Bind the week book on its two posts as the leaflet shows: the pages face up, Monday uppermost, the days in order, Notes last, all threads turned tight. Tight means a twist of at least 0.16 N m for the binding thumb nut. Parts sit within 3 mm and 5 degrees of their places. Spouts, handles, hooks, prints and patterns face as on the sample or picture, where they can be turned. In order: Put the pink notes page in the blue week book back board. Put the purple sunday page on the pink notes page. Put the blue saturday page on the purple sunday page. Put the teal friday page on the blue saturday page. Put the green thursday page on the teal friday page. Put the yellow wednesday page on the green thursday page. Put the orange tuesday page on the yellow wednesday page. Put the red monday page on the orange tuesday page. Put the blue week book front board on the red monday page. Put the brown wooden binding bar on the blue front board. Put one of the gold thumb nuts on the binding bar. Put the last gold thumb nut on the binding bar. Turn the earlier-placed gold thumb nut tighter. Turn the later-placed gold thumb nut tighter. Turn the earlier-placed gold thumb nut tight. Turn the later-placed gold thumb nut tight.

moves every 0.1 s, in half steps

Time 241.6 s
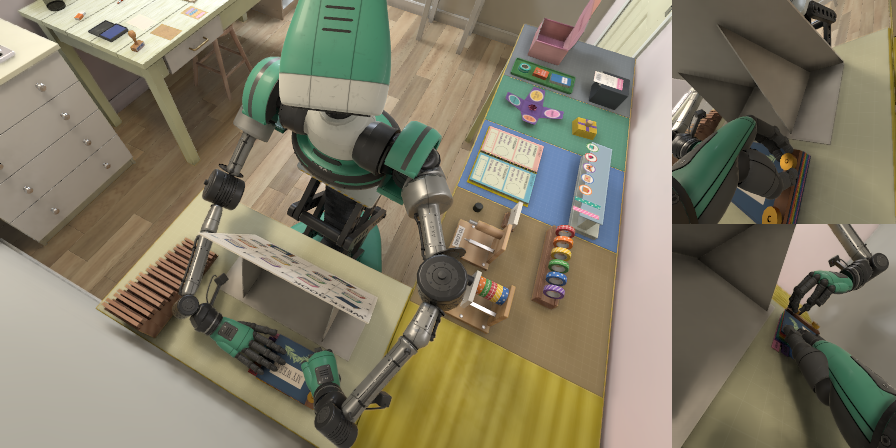C561 R458742288535593485582462457030t555604575i527644597m504653602r482645597l460623585e430699384 L504725269499600504526504404019t516470624i524434626m505437626r491459558l478459552e559659303

Rr501489510 L499504496500482500500t501502500i500498500m500499500
Ri501498501m498478519r501490510 L501504496500468500500t501505500i500495500m500495500r500500501l500501501
Ri501498502r501489511 L501504496500446500500t500507501i500496500m501493500r500502503l501502503
Ri500498502r501490510 L502502498500426502500t498505501m501494500r500501506e582494513
Ri500497503m498478519 L502502500500418502500m501497500l501502503
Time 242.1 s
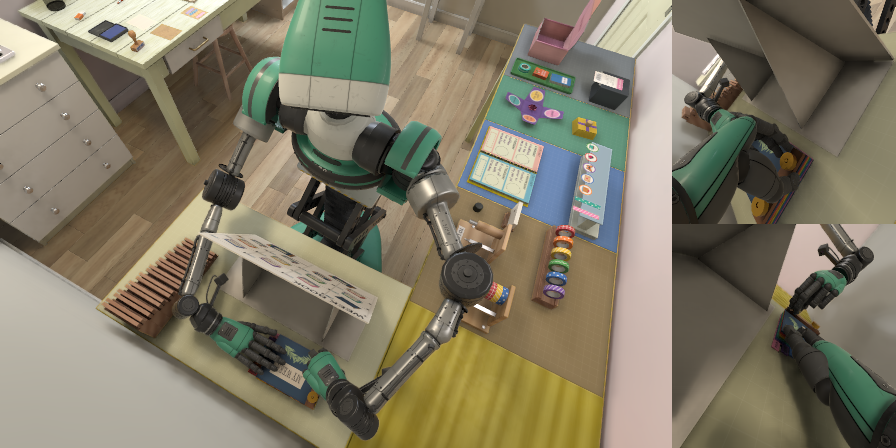C561 R458742288535593485582462457030t555604575i527644596m504654602r482645597l460623585e430699384 L505725269497600502565503424032t516476624i524430626m505430626r491461562l479461555e571659304

L502502500500416502500m501500500l500500502
L500502500500416502500r499500502l500500502e588492534
Ri500497503 L500502500500420502500i500501500l500500502
Ri500497504 L500502500500448502500r500500502
Lr500499501l500500502
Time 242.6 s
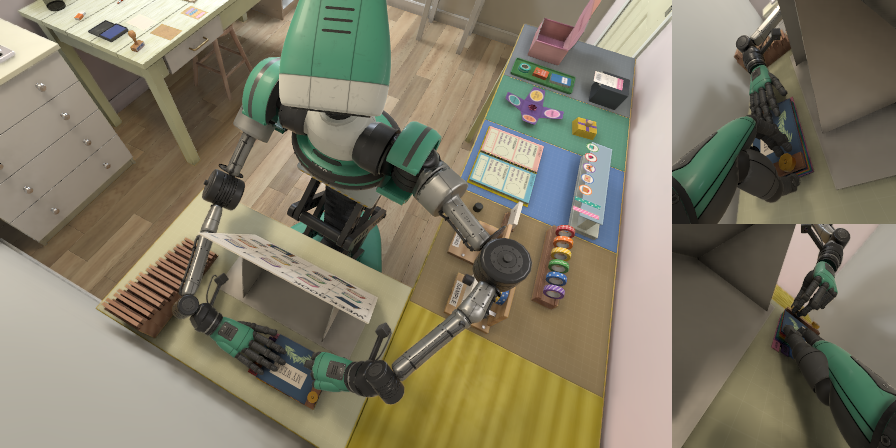C561 R458742288535593485582462457029t555604575i527643597m504653602r482645597l460623585e429700384 L505725270495600500596504474032t515477625i524430626m506430625r490461565l479462558e591657312

Lr500499501
Ri500498503
Lt500496500i500504500m500503500
Ri500498502 Lt500494500i500506500m500505500
Ri500496504 Lt500494500i500506500m500505500
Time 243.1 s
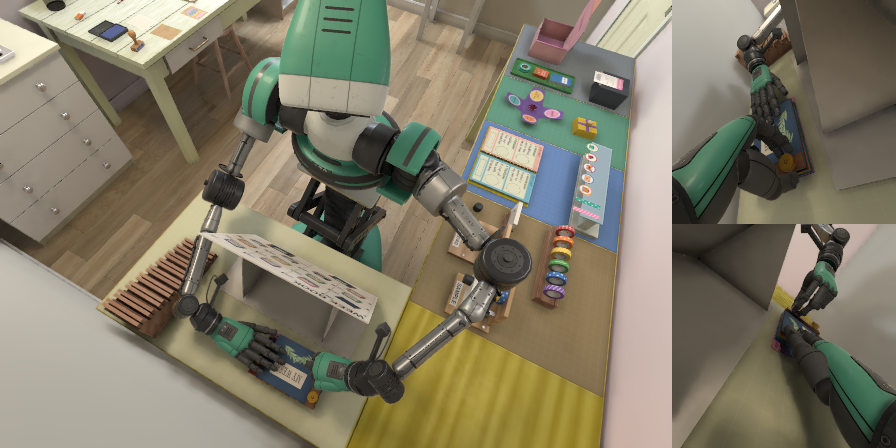C561 R458742288535593485582462457030t555604575i527644597m504653602r482645597l460623585e429700384 L505725270495600500596505474026t515474625i524434626m506433625r490460566l479461559e591657312

Lt500494500i500506500m500505500
Ri500497502r500490511 Lt500495500i500506500m500506500
Lt500497500i500501500m500500499
Ri500498502 L501504494500506500500t501484495i498509497m500508497r500500499l500499499
Rr500491509 L501504494500540498500t503469486i497516493m499515492r500500497l501499498
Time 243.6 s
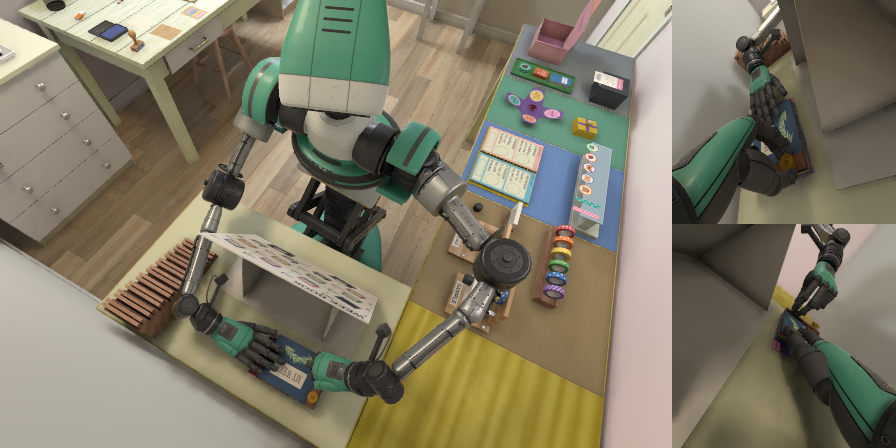C561 R458742288535593485582462457029t555604575i527643597m504653602r482645598l460623585e429700384 L505725270495600500596505472018t516469625i524437626m506436625r490460566l478461559e591657312

Rr501490510 L499504492502576498500t505459478i496523490m499521489l501499497e427500467
Ri500497503r501490510 L496504491502596500500t504462479r500500497e401504460
Rr501491509 L496502491502596500500t502462480i497524490m500521490r500500497l500500498e394506465
Ri500497503 L497502493500590500500t499463480i497526489r500500497l500500498e399510474
Ri500497504r500491509 L499502496502580498500t494463480m498518492r500500497l500500498e410506485
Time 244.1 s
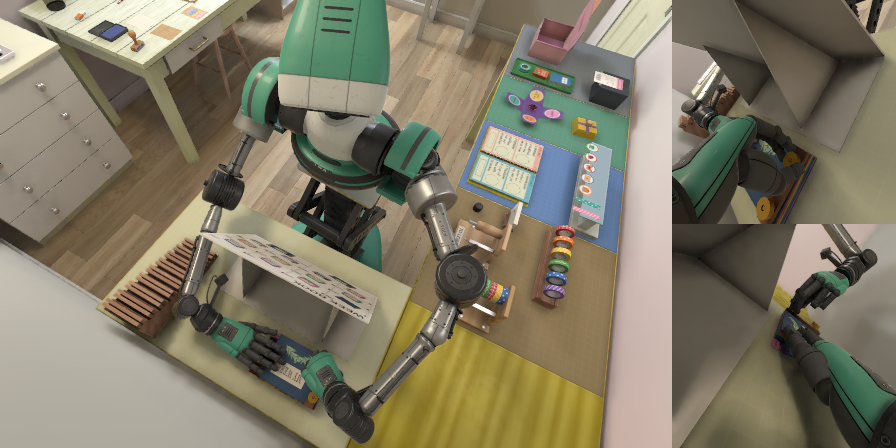C561 R458742287535593485582462458030t555604575i528643596m505654601r483645597l460623585e430699384 L503725269496600503547504412014t530467624i528436626m510442624r490460561l479460555e568659304

L504502497502484500500t489460479i492525490m495514493r500500497l501499498
Ri499497504 Lt485459479m496509496l500499498
L504502501t488460479i493526489m500503499r500499497l500499498
Ri499497504m497477519 Lt487463480i498529487m500505498l500499498
hold
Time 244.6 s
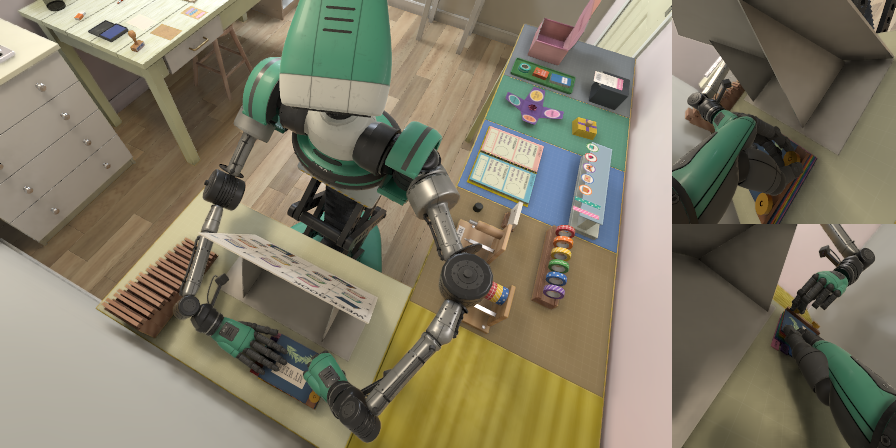C561 R458742288534593485583463458030t555604575i527644597m505654601r483645597l460623585e430699383 L504725269496600503558505419008t527466624i525435627m505451619r490459557l478459552e571659304

Ri499497503r499490509 L498504500500498498500t492471487i496519493m500503499
Rm497477519 L497504505499490496500t496491497i503508498m501500500l500500501
Ri499498502r499490509 L495504507501482496500t500501500i504500500m500498501r500500501
Ri499497503r499490510 L497504507501478496500t499501500i502498500m500497501
Rr499489510 L499504504502472498500t499500499i501497500m500496501e530490509
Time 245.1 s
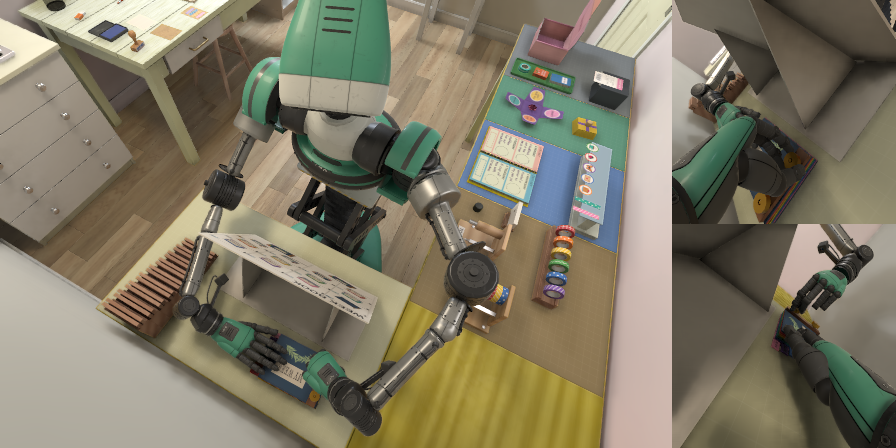C561 R458742288535593485583462458030t555604575i527643597m505654602r482645597l460623585e430699383 L504725270498600502568503426012t528470624i525434627m505452618r490459558l478459552e574659305

L500504502500454500500t499500499i500496500m500495501
Rm497477519r499490510 L501504504500436500500t497503500i500495500m500488504r500501502l500501501
L501502504500428500500t491506500i499495499m501479506r500502503l500502503
L499502506502432502500t489506500i499498499m501475508r500501506l500501503
Rr500490511 L498502502500456502500t491504500i499500499m502482505l500500503
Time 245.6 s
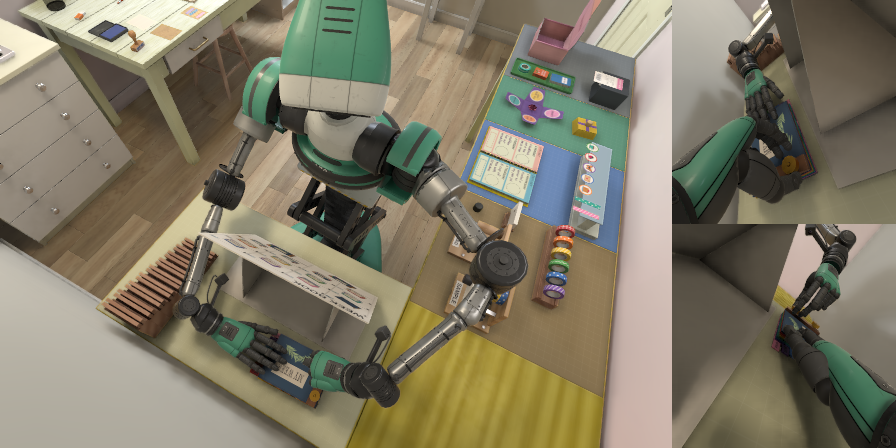C561 R458742288534593485583462458030t555604575i526643597m504653602r482645597l460623585e430699383 L504725271497600500595503470033t518477624i524429626m506429625r490461562l478460555e588657310

Lt496500500m501497502l500500503
Rr500490510 Li500501500m500503500r500500502l500500502
Ri500498503r500491509 Lr500499502l501501503
L499502496t499497500i500503500m500503500
L506502497500496502500t499496500i500505500m500505500
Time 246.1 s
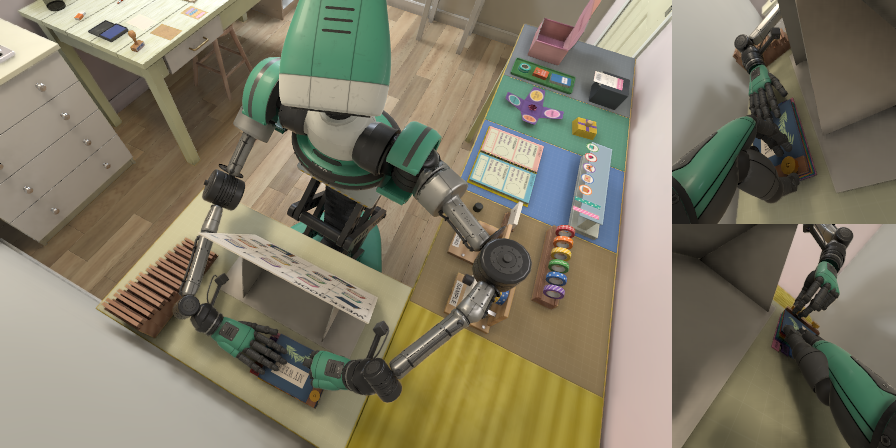C561 R458742288534593485583462458030t555604575i526644597m504653602r482645597l460623585e430699383 L504725271497600500596503473030t515475624i524431625m506430625r490460566l479461559e590657312

L509502496500494502500i500505500m500505500
Ri500497503 L507502495t500496500i500505500m500506500
Rr500491509 Lt500496500i500505500m500505500
L499502496i500506500m500501500
Ri500498502 L499504496502506500500t500496500i500500499e496492499
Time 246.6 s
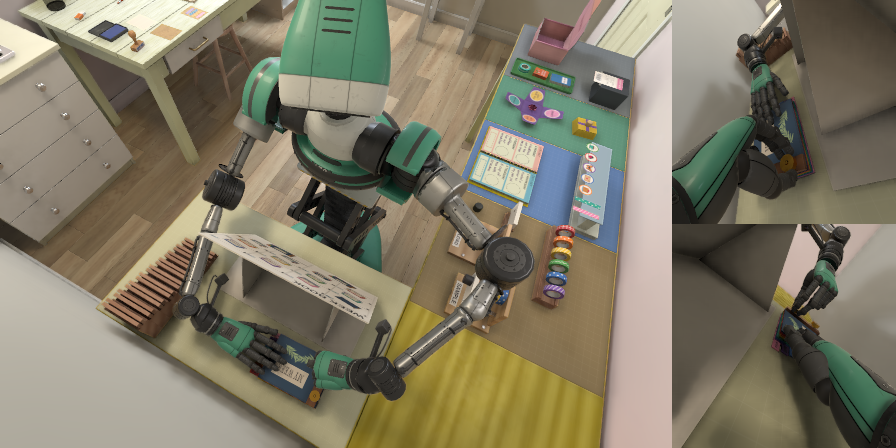C561 R458742288534593485583462458030t555604575i527643597m504653602r482645597l460623585e430699383 L505724271496600499597504476020t515471624i524437626m506435626r490460566l479461560e592657313

L501504494502536498500t501493498i499505498m500506498
L499504492502566498500t502479493i498512496m499514495r500500497l500500498
L497506493502582500500t503470486i497519493m499520491
L499506492502582500500l501500497e414506467
L499506494502580500500t500468484i496520492m499518491r500500497l501499497e414502474
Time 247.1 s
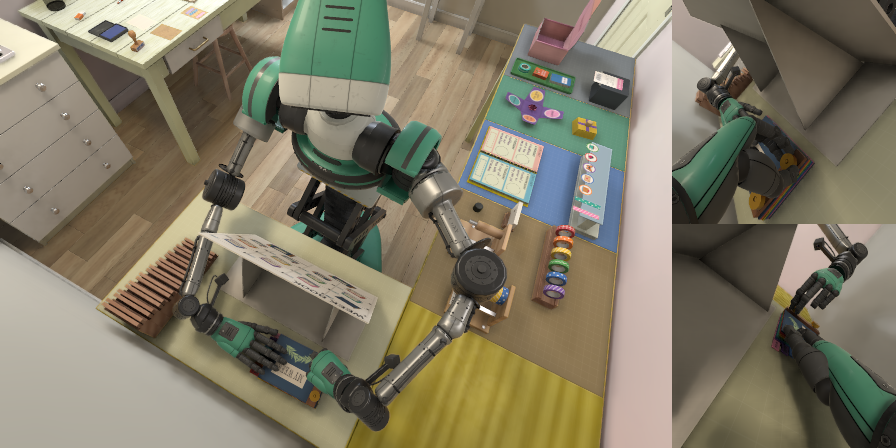C561 R458742288534593485583463458030t555604575i527643597m504654602r482645597l460623585e430699383 L505725270497600503567504425014t520467623i525438625m506438625r491460563l479461557e578658306

Rr500490508 L499504494500578498500t498468484
L499506492500574498500r499500497l500500498
Rr500490509 L497506493502568498500t497469485r499500497l500500498
Ri501498502r500489510 L497506494502558498500
Rr500490509 L497506494500546498500t495469485i498522491r500499497l500499498
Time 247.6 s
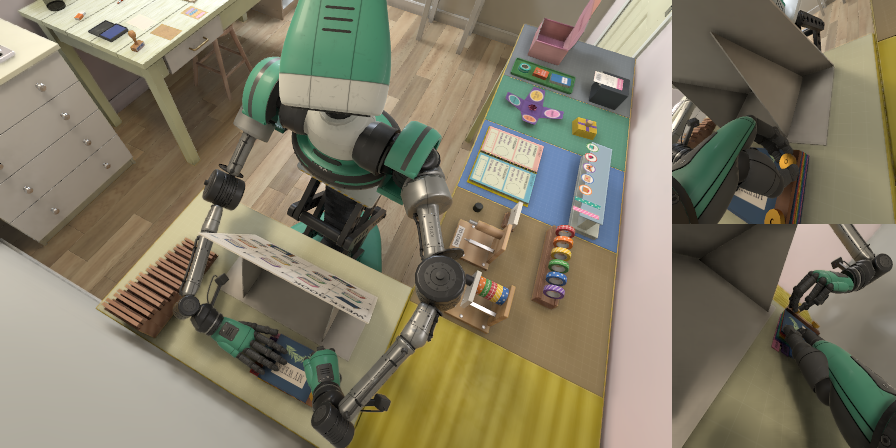C561 R458742288534593485583463458030t555604575i527643597m504654602r482644597l460623585e430699383 L505725270500600504518504402013t520466623i523437625m503439625r490460559l479460554e558660302

L499506494500528498500e471496499
L499506494
Rr500490510 Lt495469485i495519492r500499498l500499498
hold
Rr500490511 L499506496500496500500t498478491i496513495m502513494r500499499l500500499
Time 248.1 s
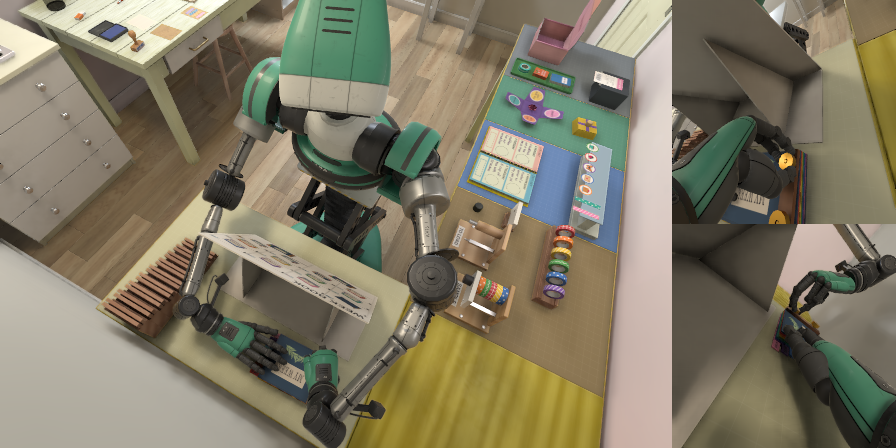C561 R458742288534593485583463458030t555604575i527643597m504653602r482644597l460623585e430699383 L505725270501600504506504400013t516466623i526439625m503438625r490458556l478458551e554660302

Ri500498503r500490510 L497504496500486500500t500493498i499504499m501504499r500500501l500501501
Rr500490511 L499504496500476500500t501500500i501500500m499500500r500501501
Rr500491510 L499504494500480500500t501501500i501499500m499500500
Ri500498502 L499504496500486500500t501501500i501498500m499499500
Ri500499501 L499504496500480500500t501502500i500498500m500498500
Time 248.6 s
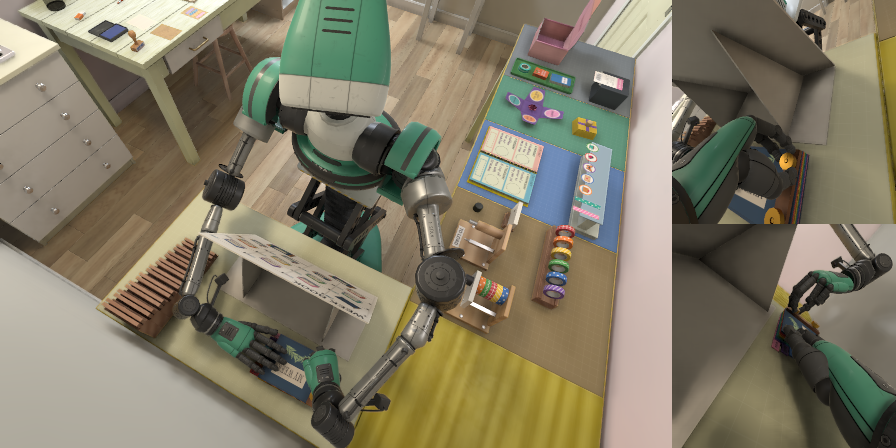C561 R458742288534593485583463458030t555604575i527644597m504653602r482645597l460623585e429699383 L505725270500600504519504402017t516468623i527437625m503436626r490459557l478459552e558660302

L499504496500464500500t500507500i500493499m500494499r500500502l501500502
Ri500498502m497476519 L502504498500440500500t500509501i498494500m502494500r500500504l501501504e567492510
L502502498498418502500t499509501i497495500m503496500r500501503l500501503
L502500500498406502500t499504501i498498501r500501506l501502503
L502500500500404502500t499500500i498499500l501501503e604488535
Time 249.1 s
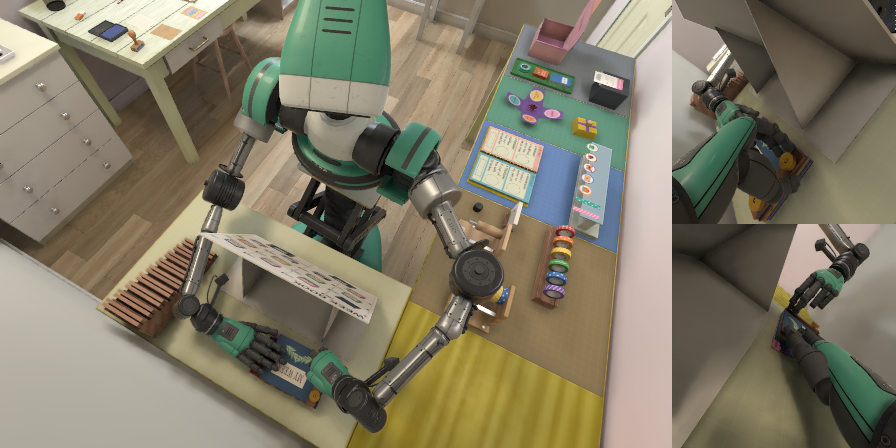C561 R458742288534593485583463458030t555604575i527643597m504653602r482645597l460623585e429699383 L506725270498600502574503433033t516478624i525430625m506430625r490460563l479461556e576658306

Rr500490509 L500500500500404502500i499500500r500499503
L498500500500414502500r500500502
Rr500491508 L498502500500446502500r500500501l500500501
Rm497476520 Ll500500501
hold
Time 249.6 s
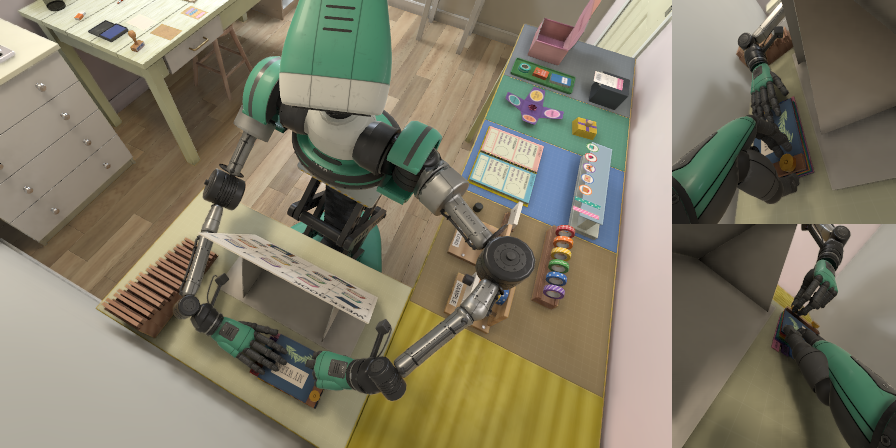C561 R458742288534593485583463458030t555604575i527643597m504653602r482645597l460623585e430699383 L506724271496600500597504476032t515477624i524430625m506430625r490460565l479462559e592657313

Rm497477520r500490509 Ll500499501
Rr500490510 L499504496t500497500i500503500m500503500
Rm497476520 L499504496500500500500t500496500i500505500m500505500
Rr501489510 L499506496t500496500
Rr501490510 Lt500496500i500505500m500505500
